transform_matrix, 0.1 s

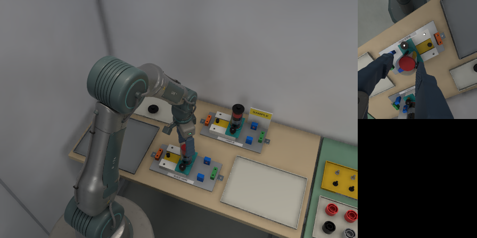R 470 -11 155, 0 -1 -100, 56 83 0, 55. Base. Camera -148 -421 1261, 50 35 -79, 55 -84 -2
matrix: -0.827 0.561 0.004 0.470 0.561 0.827 -0.005 -0.011 -0.007 -0.002 -1.000 0.155; gripper: 0.055
base: 0.000 0.000 0.000

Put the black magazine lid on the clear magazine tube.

matrix: -0.837 0.547 0.004 0.474 0.547 0.837 -0.005 -0.003 -0.006 -0.002 -1.000 0.175
